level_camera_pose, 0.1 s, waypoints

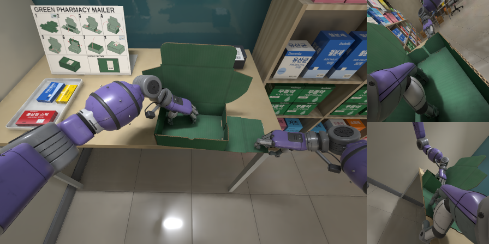R 295 551 268, -38 92 11, -88 -40 24, 28, tips 16 17 106, 17 76 107, 6 44 74, -10 41 66. L -5 528 386, 0 100 6, -99 1 -12, 71, tips 15 -3 124, 21 -91 125, 4 -86 125, -13 -88 122. Base. Head 0 54. Camera 545, 0 81 59, 100 0 0
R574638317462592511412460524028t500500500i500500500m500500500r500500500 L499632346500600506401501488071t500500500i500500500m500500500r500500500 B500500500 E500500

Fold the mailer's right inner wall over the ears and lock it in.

R570637318465593511410463525027t500499500 L498635346500600506401500489056t500492501i500505501m500499500 B500499500 E501500
